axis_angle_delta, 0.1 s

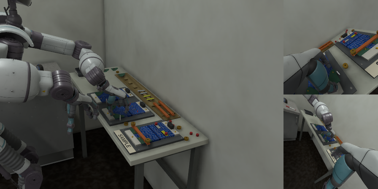R 297 -532 195, 0 0 -100, 83 56 0, 119, tips 21 -14 152, 30 130 154, 6 130 155. L 583 -242 41, 1 -6 -100, -99 13 -2, 39, tips 22 -17 154, 21 -99 154, 8 -54 92. Base. Camera 49 -1585 824, 41 81 -42, 90 -44 2

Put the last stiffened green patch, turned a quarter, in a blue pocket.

right position: 0.0 0.0 0.0; thumb: 0.0 0.0 0.0; index: 0.0 0.0 0.0; middle: 0.0 0.0 0.0
left position: 0.8 1.9 2.5; rotation: 0.00 0.00 -1.00 1.0; gripper: 4.0; thumb: 0.0 0.0 0.0; index: 0.0 0.0 0.0; middle: 0.0 0.0 0.0
base: 0.0 0.0 0.0
